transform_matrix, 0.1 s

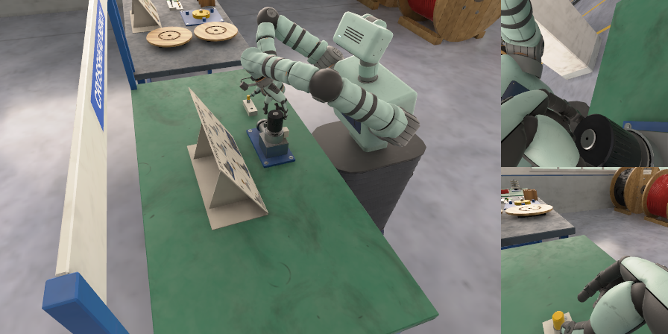R 406 -320 85, 50 -50 -71, -71 -70 0, 16, tips 12 19 104, 13 60 106, 5 36 62. L 424 -19 180, 0 0 -100, 74 -67 0, 42, tips 13 -2 105, 12 -76 105, 5 -37 62. Base. Camera 799 833 849, -22 -67 -71, -95 30 1
right matrix: 0.497 -0.710 0.498 0.406 -0.507 -0.704 -0.498 -0.320 0.704 -0.005 -0.710 0.085; gripper: 0.016; thumb: 0.012 0.019 0.104; index: 0.013 0.060 0.106; middle: 0.005 0.036 0.062
left matrix: 0.675 0.738 0.001 0.424 0.738 -0.675 -0.003 -0.019 -0.002 0.003 -1.000 0.180; gripper: 0.042; thumb: 0.013 -0.002 0.105; index: 0.012 -0.076 0.105; middle: 0.005 -0.037 0.062
base: 0.000 0.000 0.000

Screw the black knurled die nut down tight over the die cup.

right matrix: 0.497 -0.711 0.497 0.405 -0.507 -0.703 -0.498 -0.320 0.704 -0.004 -0.710 0.085; index: 0.013 0.059 0.106
left matrix: 0.232 0.973 0.001 0.425 0.973 -0.232 -0.001 -0.018 -0.001 0.001 -1.000 0.178; thumb: 0.013 -0.001 0.105; middle: 0.005 -0.037 0.061
